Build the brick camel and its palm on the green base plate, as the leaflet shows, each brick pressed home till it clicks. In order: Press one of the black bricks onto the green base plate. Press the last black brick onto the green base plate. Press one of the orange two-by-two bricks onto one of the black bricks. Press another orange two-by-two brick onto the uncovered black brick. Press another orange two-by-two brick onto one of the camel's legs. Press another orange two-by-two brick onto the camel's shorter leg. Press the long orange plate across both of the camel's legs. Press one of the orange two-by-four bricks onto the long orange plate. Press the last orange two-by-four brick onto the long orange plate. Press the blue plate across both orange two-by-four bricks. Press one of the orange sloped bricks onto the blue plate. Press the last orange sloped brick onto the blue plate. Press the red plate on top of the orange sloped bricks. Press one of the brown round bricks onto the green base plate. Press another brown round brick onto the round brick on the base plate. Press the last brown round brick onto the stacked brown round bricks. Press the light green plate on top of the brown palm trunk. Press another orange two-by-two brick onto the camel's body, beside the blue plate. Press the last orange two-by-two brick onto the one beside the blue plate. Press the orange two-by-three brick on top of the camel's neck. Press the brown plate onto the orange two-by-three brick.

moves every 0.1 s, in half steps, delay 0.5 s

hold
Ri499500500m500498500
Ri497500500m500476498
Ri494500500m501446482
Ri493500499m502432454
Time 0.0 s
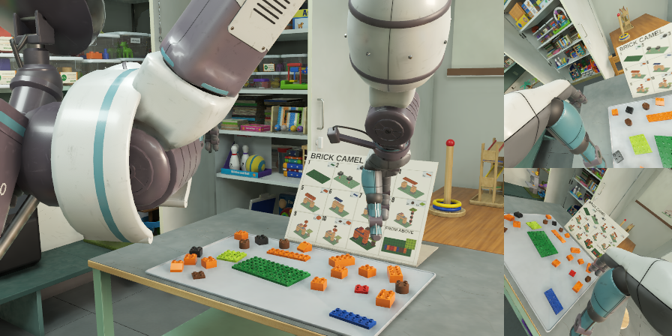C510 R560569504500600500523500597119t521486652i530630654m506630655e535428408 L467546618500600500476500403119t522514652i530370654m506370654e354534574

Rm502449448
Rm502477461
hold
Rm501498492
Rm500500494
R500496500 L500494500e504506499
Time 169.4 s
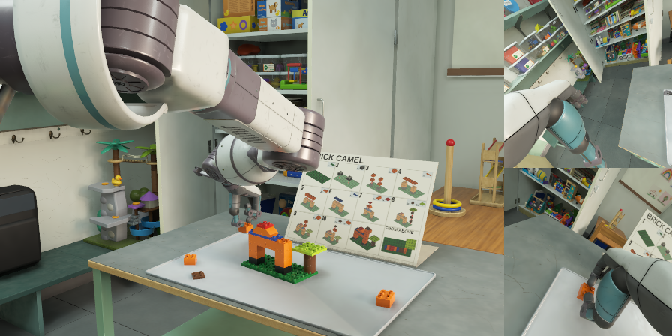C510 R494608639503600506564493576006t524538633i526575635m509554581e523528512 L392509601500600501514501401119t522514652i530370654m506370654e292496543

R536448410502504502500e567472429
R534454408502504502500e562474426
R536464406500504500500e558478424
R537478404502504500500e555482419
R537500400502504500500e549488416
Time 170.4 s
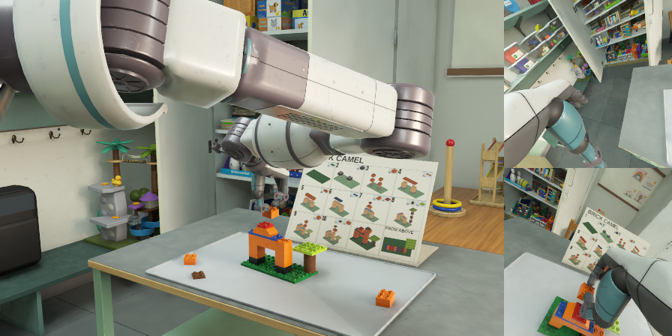C510 R512585592502599513570489571007t524538633i526575635m509555579e563517475 L392509601500600501514501401119t522514652i530370654m506370654e292496543

hold
hold
hold
hold
R500506502500502502500
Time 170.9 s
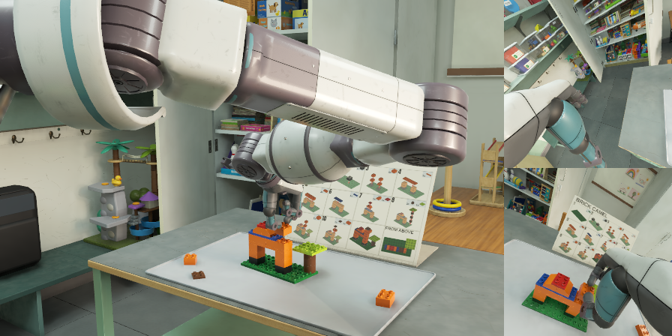C510 R518593576502599514571488569007t524538633i526575635m509555579e569518461 L392509601500600501514501401119t522514652i530370654m506370654e292497543

R499510504
R499510504
hold
R500502502
R499502504498500500500
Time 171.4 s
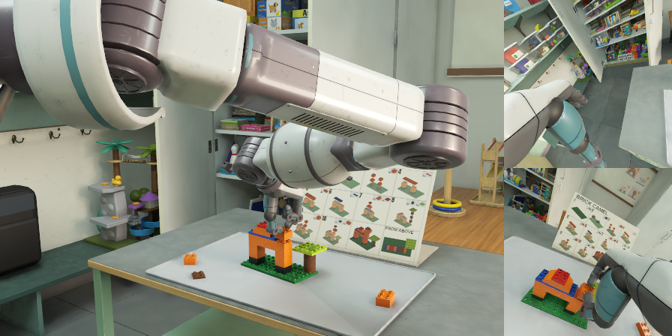C510 R519595575502599514572489569007t524538633i526575635m509555579e569518460 L392509601500600501514501401119t522514652i530370654m506370654e292496543

R499502506494500499500
R499502508490500500500
R499502508488500500500
R501504506488500500500
R501508504490500498500
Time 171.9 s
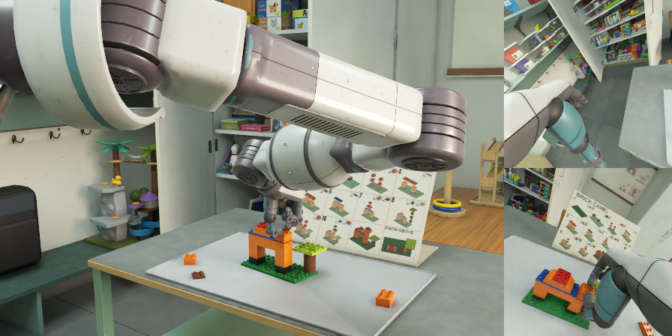C510 R519596576502599513572489569007t524538633i526575635m509555579e569519461 L392509601500600501514501401119t522514652i530370654m506370654e292496543

R500512502492500499500
R500520500
R500526498e497504504
R500532498e498506502
R500536498
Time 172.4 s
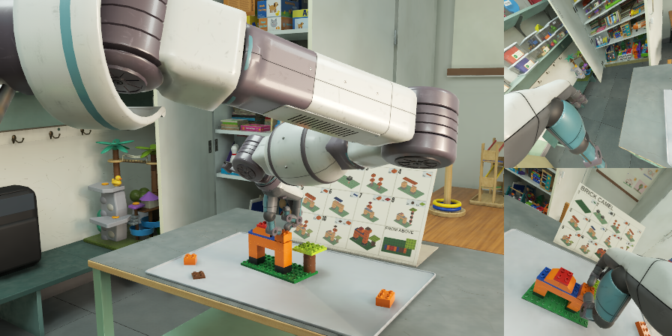C510 R518596577502600505572495569007t524538633i526575635m509555579e567519464 L392509601500600501514501401119t522514652i530370654m506370654e292496543

R500536498
R500536500
hold
hold
R500516500t501505499i501494499
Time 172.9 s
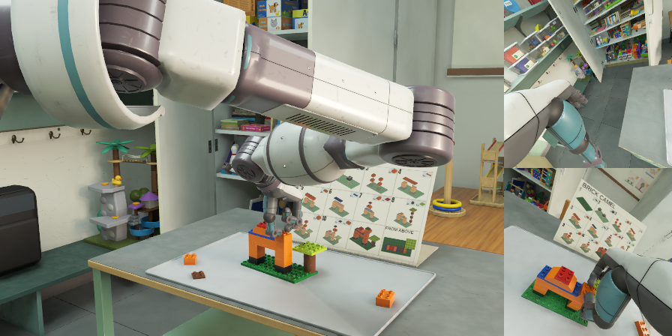C510 R519598577502600504572496569007t524538632i527576634m509555579e567519466 L392509601500600501514501401119t522514652i530370654m506370654e292496543

R500500500t500502500i500498500
R500494500t500499500i500500499
R498490500i500501500
R494482501502498500500t500498500i500502500
R483474504502496500500
R462474512502488500500i499503501m500499506e495490517
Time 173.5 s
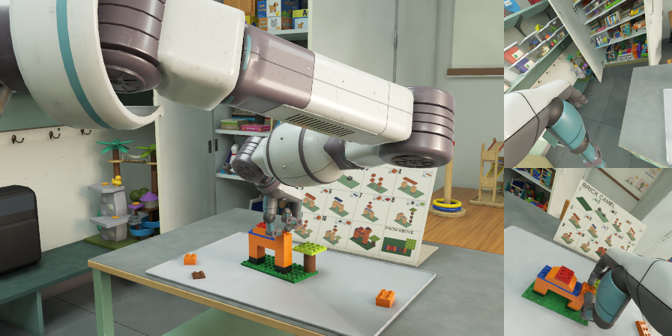C510 R518598577502600503572496569007t524538632i527576634m509555579e567519466 L392509601500600501514501401119t522514652i530370654m506370654e292497543

R438480523500480500500t500499501i499503501m500498509e487492530
R416488532500472500500m500498509e480500541
R404498536500466500500i500502501m500500508e472508548
R400518535500464500500m500501506e466518551
R402534536500466500500e462524551
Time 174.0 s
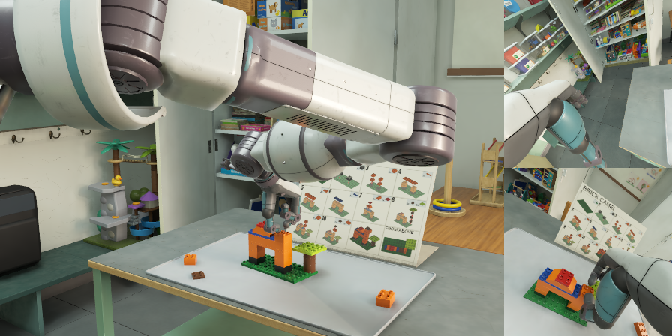C510 R516593577502600504571496571010t524536632i527578634m509555579e567518467 L392508601500600501514501401119t522514652i530370654m506370654e292496543

R404548534500468500500e458528548
R406556532500468500500e457532546
R408558533500468500500e455530544
R408558531500470502500e453530543
R408556531500470502500e451530543
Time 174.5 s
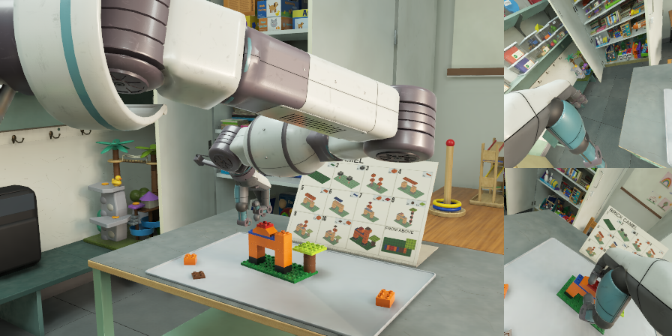C510 R496592585502600504552496586011t524535633i526581635m509554591e561519477 L392509601500600500514501401119t522514652i530370654m506370654e292497543

R411556529500470500500e449530543
R425552525502474500500e454526536
R444546520502480502500
R468540509
R487530504502496502500
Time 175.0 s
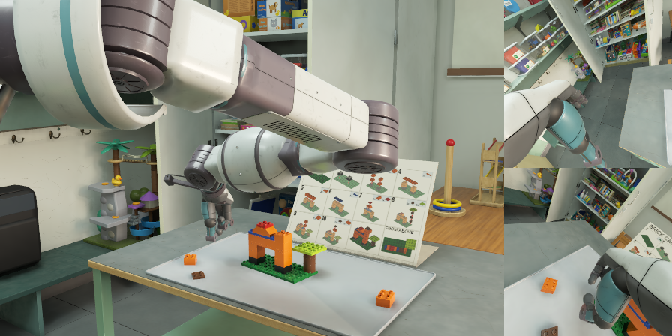C510 R473605593502600503526496597012t524535633i526581635m509554593e550526489 L392509601500600501514501401119t522514652i530370654m506370654e292496543

R498516500502498500500
hold
R500502500500500500500
hold
Rt500501501i500498500
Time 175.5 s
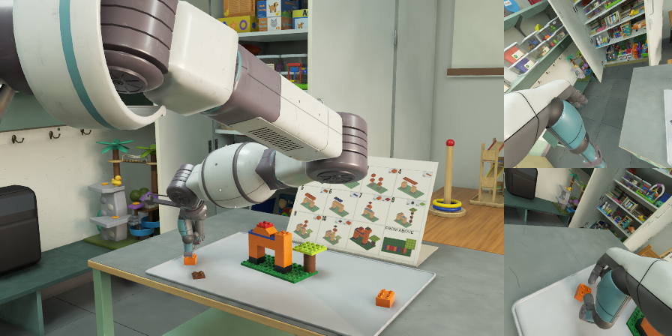C510 R456617599501600503507497600012t524535633i526581635m509554593e539532498 L392509601500600501514501401119t522514652i530370654m506370654e292496543

Rt500505500i500495500
hold
Ri500495500
Rt500499499i500498499
Rt501502499i501496498m500500498
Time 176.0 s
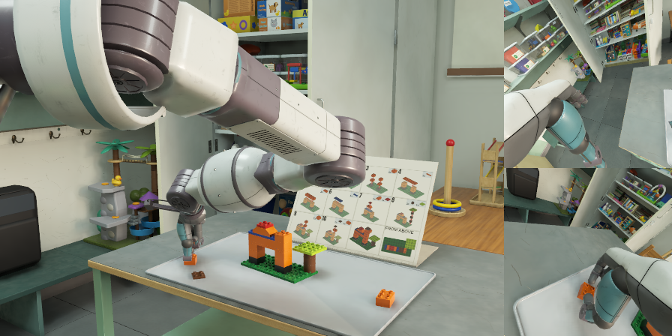C510 R455619599501600504506496600012t524535633i526581635m509554593e538533497 L392509601500600501514501401119t522514652i530370654m506370654e292496543

Rt501506498i501493497m500499496
Rt501506498
Rt501507498i501494498m500500496
R502492498t501507497i501493497m500500496
R507484497500502500500m500500496
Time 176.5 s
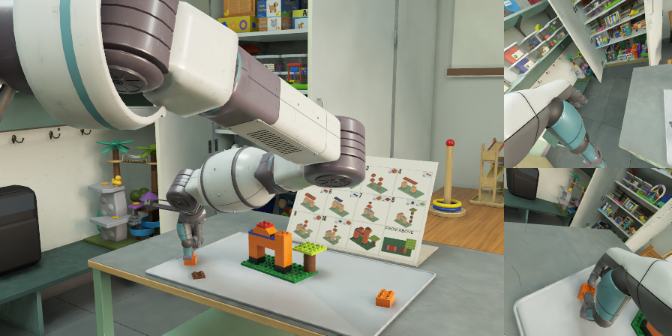C510 R455619599501600504506496600008t524538633i526577636m509554593e538533497 L392509601500600501514501401119t522514652i530370654m506370654e292496543

R519470495500506500500m500500496
R532462489502512498500m500500496e524480487
R558448478503520496500e538472475
R577440469503526496500m500500496e548470465
R590434467501530496500e551468459
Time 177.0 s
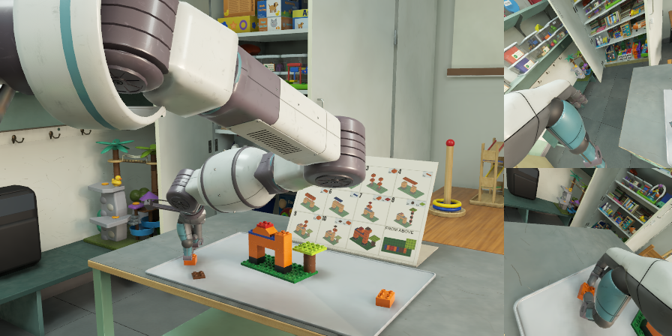C510 R456619599501600504506496600006t524538633i526576635m509554587e539533497 L392509601500600501514501401119t522514652i530370654m506370654e292497543

R590436467501532496500e546470461
R590434467501534496500m500502499e544468460
R590436467501532496500e542466462
R592434467501532494500e540466462
R594440468499534494500e536468463
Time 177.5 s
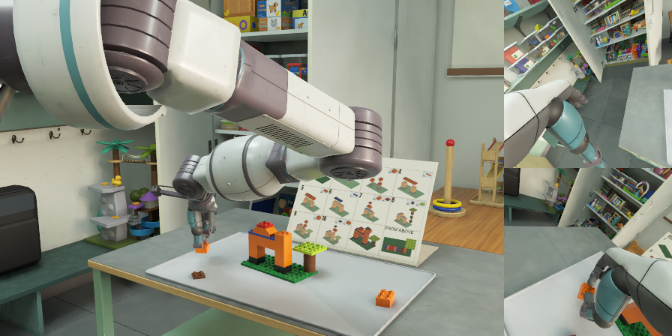C510 R469606594503600506521493598006t524538633i526576635m509554581e549526490 L392509601500600501514501401119t522514652i530370654m506370654e292496543

R596460464499536494500e530476462
R598478464499536494500e528482462
R590498467499532494500e522492465
R573510473499526496500e516498474
R551520482499518496500
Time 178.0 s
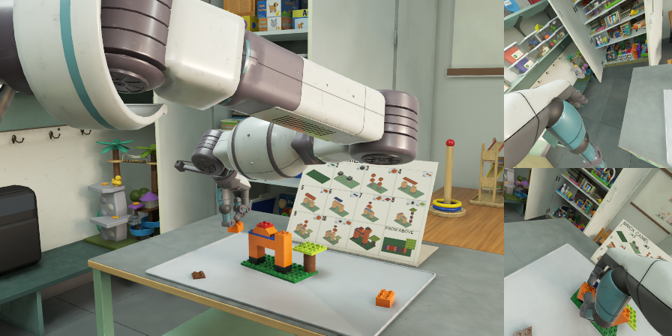C510 R492590586508599506547491588007t524538633i526576635m509556579e560518479 L392509601500600500514501401119t522514652i530370654m506370654e292497543

R532526489499512496500
R515516496
R504506499
hold
hold
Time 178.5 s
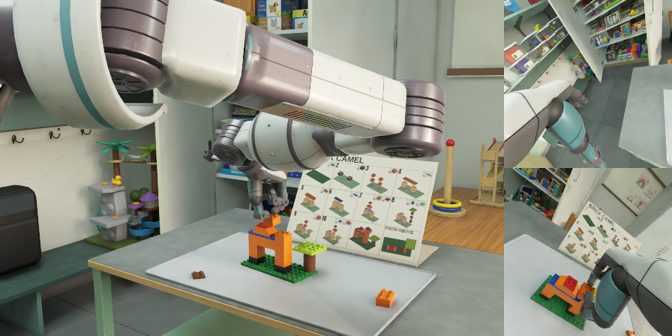C510 R512586578512599504567489573007t524538633i526576635m509556579e565516472 L392509601500600501514501401119t522514652i530370654m506370654e292496543

R502504502
R502508502502500498500
R502508502
R500506500
R502502500
R504502501
